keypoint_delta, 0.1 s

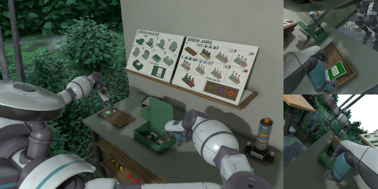R 117 777 931, 4 97 24, -74 -13 66, 25, tips 21 27 153, 22 89 155, 9 55 93. L -319 872 1463, 8 99 8, -68 0 73, 40, tips 22 -16 146, 22 -100 148, 9 -54 93. Camera 918, -3 46 89, 100 7 0

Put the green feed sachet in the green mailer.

R500500500503501497497499503t500500500i500501500m500500500 L500501500503501497497501503t500500498i500501499m500500500
